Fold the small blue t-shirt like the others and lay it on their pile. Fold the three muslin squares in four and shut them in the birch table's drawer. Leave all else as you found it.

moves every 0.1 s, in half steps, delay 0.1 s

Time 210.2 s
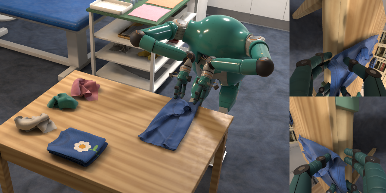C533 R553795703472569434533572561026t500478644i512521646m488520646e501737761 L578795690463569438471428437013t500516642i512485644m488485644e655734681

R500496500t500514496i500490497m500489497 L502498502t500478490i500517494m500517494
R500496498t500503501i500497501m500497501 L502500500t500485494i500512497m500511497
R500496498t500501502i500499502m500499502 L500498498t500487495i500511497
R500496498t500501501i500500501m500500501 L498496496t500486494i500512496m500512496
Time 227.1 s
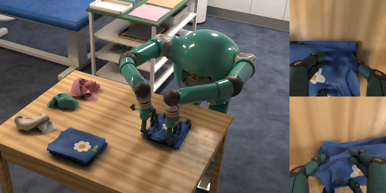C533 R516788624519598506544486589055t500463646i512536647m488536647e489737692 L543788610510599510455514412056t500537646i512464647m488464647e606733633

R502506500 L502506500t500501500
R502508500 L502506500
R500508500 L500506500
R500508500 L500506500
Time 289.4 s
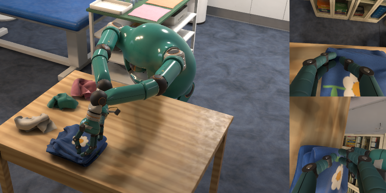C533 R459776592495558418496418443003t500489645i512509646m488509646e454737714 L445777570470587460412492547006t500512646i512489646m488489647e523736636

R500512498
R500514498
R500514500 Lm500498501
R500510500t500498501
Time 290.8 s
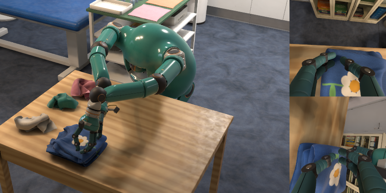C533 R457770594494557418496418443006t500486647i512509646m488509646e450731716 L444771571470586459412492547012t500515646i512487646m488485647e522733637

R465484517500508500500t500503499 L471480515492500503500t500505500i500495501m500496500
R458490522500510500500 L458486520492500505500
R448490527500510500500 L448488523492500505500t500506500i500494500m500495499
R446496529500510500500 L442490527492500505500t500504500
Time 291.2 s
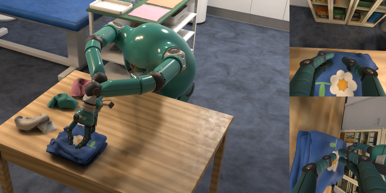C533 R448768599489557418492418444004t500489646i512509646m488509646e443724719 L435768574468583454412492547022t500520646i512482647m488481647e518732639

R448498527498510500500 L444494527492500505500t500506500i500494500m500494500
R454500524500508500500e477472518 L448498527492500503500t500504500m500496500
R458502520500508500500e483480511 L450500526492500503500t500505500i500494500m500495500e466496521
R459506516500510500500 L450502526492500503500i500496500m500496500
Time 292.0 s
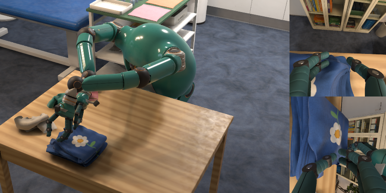C533 R430771606478556420485417446003t500489646i512509646m488509646e434718724 L413768585465576445412493548044t500531646i512471647m488470647e502732647

R484512503500504500500 L477506512496500500500
R492506501
hold
hold
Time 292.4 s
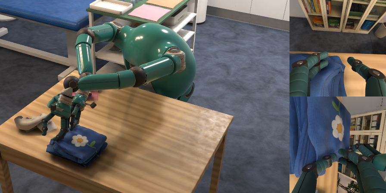C533 R427772606476556421484417446003t500489646i512509646m488509646e434719724 L411769586465575444412494548046t500532646i512469647m488469647e499733649

hold
R502502500 L496502500500500502500
R502506500 L492506499498500502500
R500512500 L490508497496500502500
R500514502 L488510497
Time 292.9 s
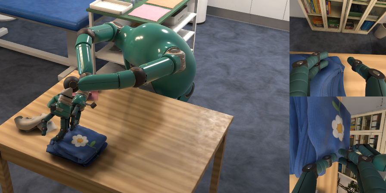C533 R428773606476556421484417447003t500489646i512509646m488509646e434720724 L409769586464574443412494548046t500532646i512469647m488469647e498734650

R500514502 L488512499496498502500
R500512500 L488512499496498502500
R500512500 L492514499496500502500
R500512500 L494514499496500502500
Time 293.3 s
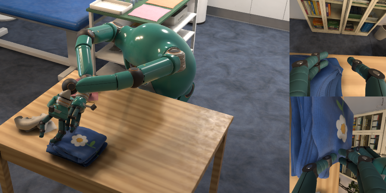C533 R428776606476556421484417447003t500489645i512509646m488509646e434721723 L407772586463572441412494547046t500532646i512469647m488469647e496736651

R500512500 L498514500
R500512500 L498512502
R500510500 L498514500
R500508500 L498516498
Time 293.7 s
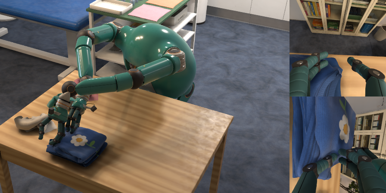C533 R427778607476556421484417447002t500491645i512509646m488509646e434722723 L406774586463571440412494547046t500532646i512469647m488469647e496737651

R500508500t500498501 L500516500
R500510500t500497501 L500516500
R500510498502502500500 L500516498
Rt500495501 L500514498
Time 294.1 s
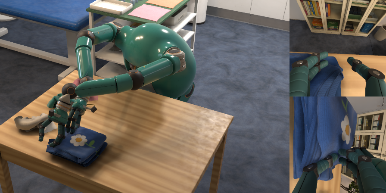C533 R428778607476556421484417447000t500492644i512509646m488509646e434722723 L406777586462570440412494547046t500532646i512469647m488470646e496738651

R500508498500500500500t500494502 L500512498500500500500
L500512498
Rt500493502 Lm500499501
Rt500493503
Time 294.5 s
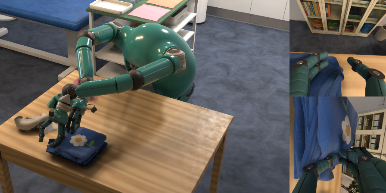C533 R428778607476556421484417446001t500491645i512509646m488509646e434722723 L406777586463570439412494547045t500532646i512469647m488470646e497738651

Rt500492503 Lm500498501
Rt500492503
Rt500492503
Rt500491503
L498510500
Rt500491503 L498508500m500497502
L496508500
Rt500491503 L494508501
Rt500491503 L492508501
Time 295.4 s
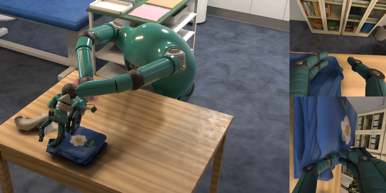C533 R428778607476556421484417447002t500490645i512509646m488509646e434722723 L406777586463570439412494547046t500532646i512469647m488468647e496738651

L490508503m500499500
Rt500490502 L488508505
L488508505
L486508505m500502499
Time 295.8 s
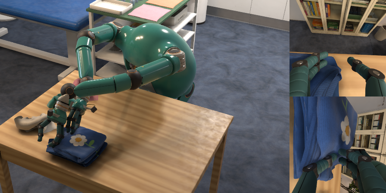C533 R428778607476556421484417447003t500490645i512509646m488509646e434722723 L404777587463570439412494547047t500532646i512469647m488466648e494739653

Rt500491503 L486508505m500503499
L487506507m500503499
L490504505
L492504503m500502500
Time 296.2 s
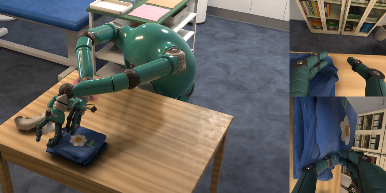C533 R428778607476556421484417447003t500489645i512509646m488509646e434722723 L402778588463570440412494547046t500532646i512469647m488468646e491740656

hold
hold
hold
Rt500492503 Lm500501500
hold
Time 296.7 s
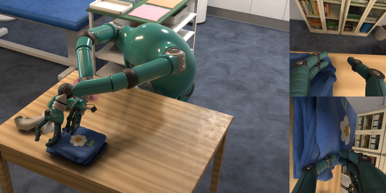C533 R428778607476556421484417447003t500489646i512509646m488509646e434722723 L401778588462570440412494547046t500532646i512469647m488469647e490740656

L498504498
hold
L498504498
hold
Rt500493502
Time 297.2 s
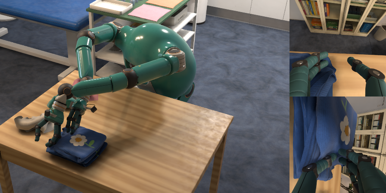C533 R428778607476556421484417447004t500489646i512509646m488509646e434722723 L401778588463570440412494547046t500532646i512469647m488470646e490740657

R500510500 L498502498
R500502500 L498494498
R500492500 L500486500
R502480504 L502474500m500499500
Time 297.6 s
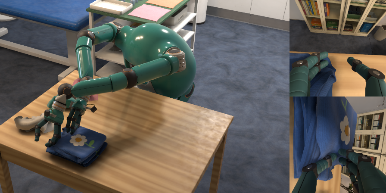C533 R428778607476556421484417446004t500488646i512509646m488509646e434721723 L401778588463571440412494547046t500532646i512469647m488470646e490739657

R504470506500502498500t500493501i500502500m500503500 L502468502t500501500i500499500m500498500
R505466510501506492500 L504466506504498502500
R503468512501510488500t500496499i500504500m500504500 L508470505508496501500t500502500i500498500m500498500
R503472516501510488500t500502498 L512472505508494501500m500498500
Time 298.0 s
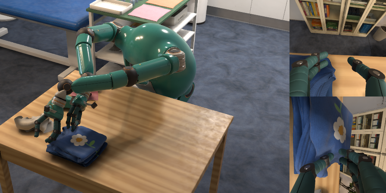C533 R428772608476557422479418446013t500481647i512511646m488511646e433717725 L402771589463571441412492546047t500533646i512468647m488468646e490736657

R502474520501510486500t500502498i500504500m500504500 L517474507508494501500t500503500i500497500m500497500
R500472524501512486500t500502499i500503500 L525476506508496501500t500502500i500498500m500498500
R500476528503512486500t500499499i500504500m500504500 L529478508508496499500t500502500i500498500m500498500
R501478530501512486500t500499500 L533478509508494499500
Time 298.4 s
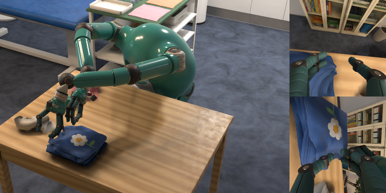C533 R429766613475560424467421448016t500482645i512515646m488515646e431711729 L406766590464574444410489543052t500535646i512466647m488466646e496731652

R499482534501512486500t500497500i500504500m500504500 L535478511508494501500t500502500i500498500m500498500
R499482538503510486500 L541480513508496501500t500502500i500498500e551474468
R500486542503510486500t500497500i500504500m500504500e472480530 L545484512510496499500t500503500i500497500m500497500
R500488546501512486500t500497500e471482533 L549486512510494499500t500502500
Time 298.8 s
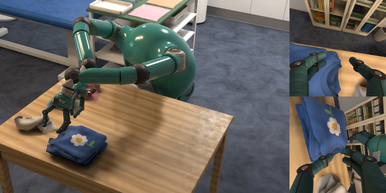C533 R429762621476564427454426450023t500479645i512519646m488519646e426705735 L414761593466577447409486538056t500537646i512464647m488464646e506726646

R498492548501512486500t500497500i500503500m500503500 L551490514510494501500t500502500
R499494540501508490500 L545490512
R501498530503506492500e482494520 L535494509506498499500
R500500518i500501500e485502511 L518498504
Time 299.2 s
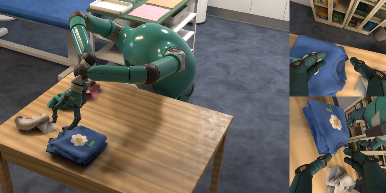C533 R429760630476566429445430454029t500476645i512522647m488522646e422702741 L424759596467580450408483535059t500539646i512463647m488463646e516724641

R497502506e492502505
R500502500500500500500 L500502500
hold
hold
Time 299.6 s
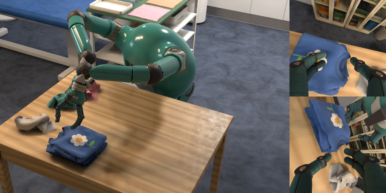C533 R428760632476567430443432454030t500476645i512523647m488523646e421702741 L426759596467581451407483534060t500539646i512463647m488463646e517724641

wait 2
L500498500
hold
L500498502
hold
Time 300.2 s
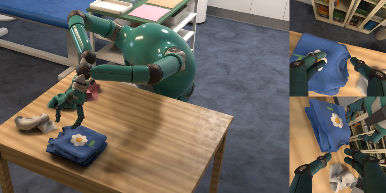C533 R428760632476567430443432454030t500476645i512523647m488523646e421702741 L426759596467581451407483534060t500539646i512463647m488463646e517724641

hold
hold
R494500503500506496500t500499500m500501500 L506498503502496502500
R488498505501512490500t500498500i500501500m500502500 L515496509506494501500t500499500i500501500
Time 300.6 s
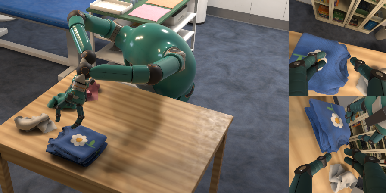C533 R428760632476567430442432455030t500476645i512523647m488523646e421702741 L426759597468581451407482533060t500539646i512463647m488463646e518724641

R483496508501518486500 L521492516508490501500m500501500
R477498508500524482500t500498500i500502500 L526490522512488503500m500500501
R473498508502526480500t500499500m500501500 L528490526514488503500t500495499i500504499m500504500
R473498508502526480500t500499500i500502500m500502500 L530492528514486503500t500498500i500502500m500502500
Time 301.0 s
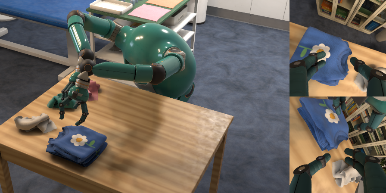C533 R423760634474571435427441465034t500474645i512525647m488525646e420703742 L432757601469584455405478524057t500537645i512464647m488463647e522722639

R473498508502526482500t500499500 L531492530512486503500t500493499i500506499m500506499
R473498508502526482500t500498500i500502500m500502500 L529492530512486503500t500499500i500500501m500501500
R473498508502526480500 L529494530514486503500
R473498508500526480500t500498500i500502500m500502500 L527496534514488503500i500499500m500500501
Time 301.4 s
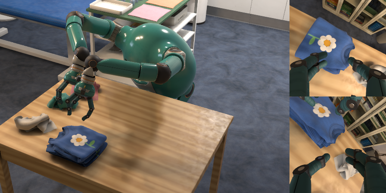C533 R418760636473576442414454480037t500472645i512527647m488527646e418704742 L438756608472587460404474511051t500534645i512466647m488466646e527721638

R472500506500526482500m500501500 L525496534512488503500
R472500506502526482500t500498500i500502500m500502500 L523498536514486501500i500501500m500501500
R472500506502526480500t500499500m500501500 L521498538516482501500t500496500i500503500m500503499
R472498506502526482500t500498500i500502500m500502500 L522500540516480501500t500500501i500501500m500501499
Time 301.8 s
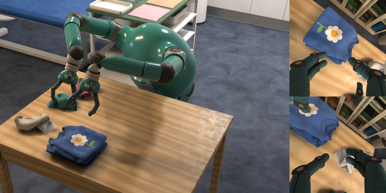C533 R412760637474581448406467497041t500470645i512528647m488528647e417706741 L443755616474590466404472498050t500534645i512467647m488467647e531720637

R470500507502526482500t500499500 L522500542516478501500t500495499i500504499m500505499
R472502504502526482500t500498500i500502500m500502500 L522500542518476500500t500499500i500501500m500501500
R470504505500528482500 L522500542518474498500t500501500e504486504
R470502505500528482500t500498500i500502500m500502500 L524500544518474498500t500501501e508486503
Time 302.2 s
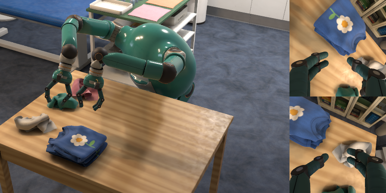C533 R405760639475585454403480516045t500469645i512530647m488530647e417709740 L448755625479594474407473478045t500532645i512469646m488470646e533719637

R470504505502526482500 L524500546518476498500e510498499
R470506503502526482500t500498500i500502500m500502500 L524502546518476500500t500499500e510502497
R470506503502526482500 L524504546518476498500i500501500e512496499
R470504505503526484500 L524504546516476499500t500499500e512496499
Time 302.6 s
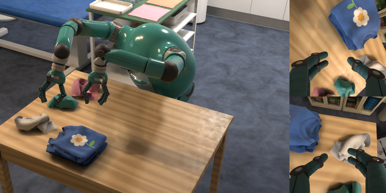C533 R399761640479590461406493534048t500467645i512532647m488532647e418713737 L453756636483597482413477457046t500532646i512469647m488470646e535718637

R476504502501522486500t500499500i500501500m500501500 L522502540514480499500
R484504501499516490500 L516504529510486499500
R490502501 L507502515506494499500
Lm500500501
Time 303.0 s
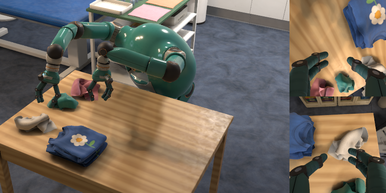C533 R395762640482591463411500545049t500466645i512533647m488533646e419715735 L457756642485598487418480447045t500531646i512469647m488470646e537718637

L500500500
Lm500501500
R500502500500502500500
R498502500500506500500
R496506498498510500500t500501500i500499500m500499500
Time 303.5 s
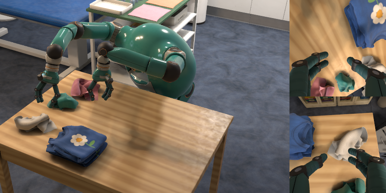C533 R395762640481591464411500546050t500466645i512533647m488533646e419715734 L457756642485598488418481447044t500531646i512469647m488470647e537718637

R496508496494516501500
R494512497492522501500
R492514499492524501500
R492518497492524499500i500499500
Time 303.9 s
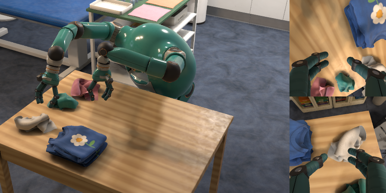C533 R394764640476590463418502558048t500467645i512532647m488532646e419715735 L457756642485598488418481447044t500531646i512469647m488470646e537718637

R490518495492524499500t500501500m500499500
R490520495492524501500
R492520495492524501500t500504499i500497499m500497499
R493520493492524501500t500501500i500499500m500499500e513500491
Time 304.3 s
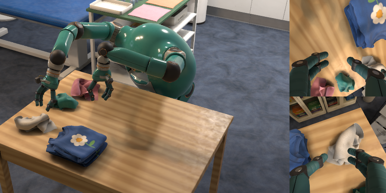C533 R391768639469587462430506571047t500468645i512531647m488531646e419716734 L457756642485598488418481447044t500531646i512469647m488470646e537718637

R491522493492524501500t500504500i500496500m500497500
R491520493492522501500t500499500i500500501m500500501
R489524493494518501500t500499500i500501500
R489524493496512500500m500501500
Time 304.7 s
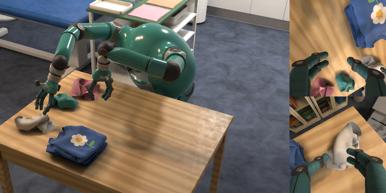C533 R390773637463585463443510582043t500470645i512529647m488530647e422717732 L457756642485598488418481447044t500531646i512469647m488470646e537718637

R489526491
R489528489
R487530487
R487528487
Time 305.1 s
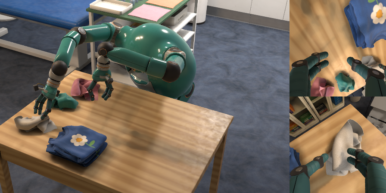C533 R387779635461585464446511584044t500469645i512530647m488530647e423723729 L457756642485598488418481447044t500531646i512469647m488470646e537718637

R491524491
R493518493
hold
hold
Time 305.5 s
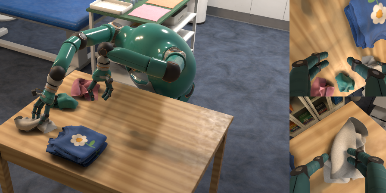C533 R385784633462585464446511584044t500469645i512531647m488530647e424728727 L457756642485598488418481447044t500531646i512469647m488470646e537718637

hold
R498500500
hold
hold
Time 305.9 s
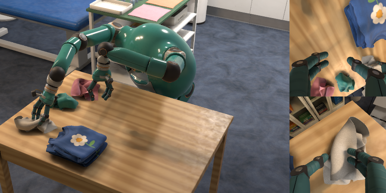C533 R385784633461585464446511583044t500469645i512530647m488530647e424728727 L457756642485598488418481447044t500531646i512469647m488470646e537718637

Rt500501500i500499500m500499500
Rt500506499i500495499m500495499
Rt500501500i500499500m500499500
Rt500504500i500496500m500497500
Rt500501501i500498501
Rt500504500i500497500m500497500
Rt500510497i500492498m500492498
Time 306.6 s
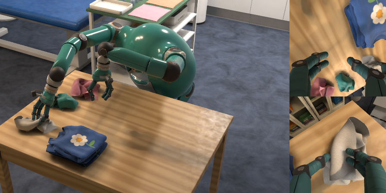C533 R385784633461585464446511583035t500474645i512526647m488526646e424728727 L457756642485598488418481447044t500531646i512469647m488470646e537718637

Rt500512497i500490498m500490498
Rt500513496i500490497m500489497
Rt500508498i500493499m500492499
Rt500507498i500493499m500493499
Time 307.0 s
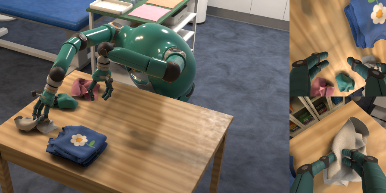C533 R385784633461585464446511583010t500488641i512515644m488515644e424728727 L457756642485598488418481447044t500531646i512469647m488470646e537718637

Rt500502500i500497500m500497500
Rt500505499i500495499m500495499
Rt500502501i500497500m500497500
Rt500505499i500495499m500495499
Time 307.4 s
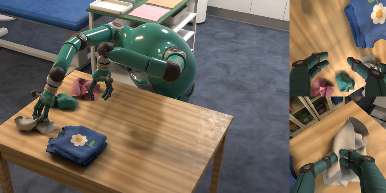C533 R385784633461585464446511583001t500492641i512511644m488510643e424728727 L457756642485598488418481447044t500531646i512469647m488470646e537718637

Rt500505499i500495499m500495499
Rt500506498i500494498m500495499
Ri500493498m500495499
Rt500506498
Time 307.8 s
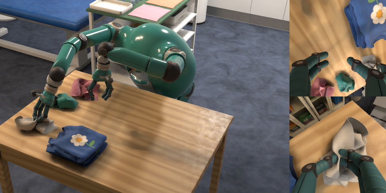C533 R385784633461585464446511583000t500495641i512508644m488508644e424728727 L457756642485598488418481447044t500531646i512469647m488470646e537718637

Ri500495499m500495499
Rt500506498m500494498
Ri500494498
Rm500493498
Rt500507497
Ri500494498
Rm500493497
Rt500508497i500493498
Ri500493497
Rm500492497
Ri500492497
Rt500508496
R500494502t500509496 L502500500500500502500i500501500
R502478504498500500500m500491497 L508496503501500506500
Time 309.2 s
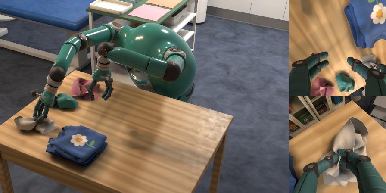C533 R385784633461585464446511583000t500495643i512507645m488507645e424727727 L457756642485598488418481447044t500531646i512469647m488470646e537718637

R503458506496500502500 L519494506501500512500t500498500m500501500
R505442510494500504500m500491496 L525492508502500518500t500494498i500504499m500504499
R507432513492500505500 L527492508500500522500t500497500i500502500m500501500
R507428513492500503500i500491496m500491496 L527492508500502522500t500501500m500501500
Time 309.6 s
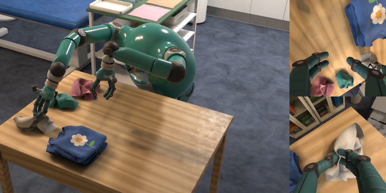C533 R386774635459583461446513583000t500495643i512507645m488507646e421718732 L460755644474596488420472447039t500528645i512472646m488472646e547719635

R507428515492498503500 L527490508502502520500t500502501
R509428517492498505500 L525492506502500518500t500501500
R510428519490498505500 L523494506500500518500i500501500
R510428519488496503500 L523494506498502518500t500499500
